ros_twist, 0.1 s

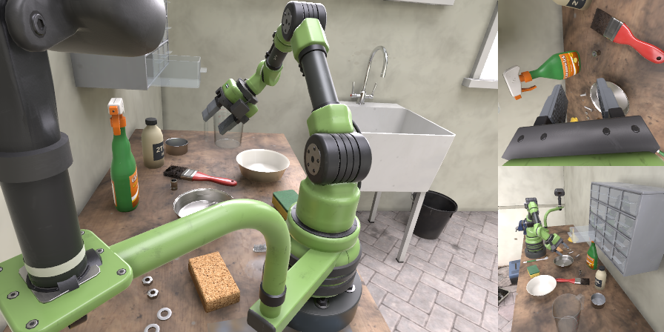R 382 -130 207, 53 45 -72, -33 -67 -66, 48. Camera -161 422 466, 55 -71 -44, -77 -63 7

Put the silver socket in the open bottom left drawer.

twist: {linear: {x: 0.032, y: 0.106, z: -0.179}, angular: {x: -1.07, y: 0.34, z: 0.30}}
gripper: {position: 0.048}
